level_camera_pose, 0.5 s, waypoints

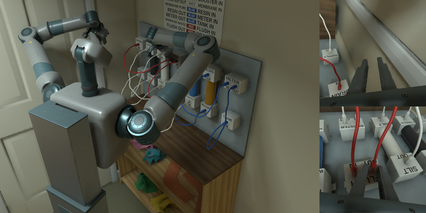R 48 601 1536, 34 71 62, -57 -37 73, 24. L -372 548 1714, 0 70 71, -85 -38 38, 24. Base. Camera 1042, -1 52 85, 100 2 0
R512650634534571562443463573024 L407637679500570571415462538024 B500500500

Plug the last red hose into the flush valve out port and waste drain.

R488640612 L407637678
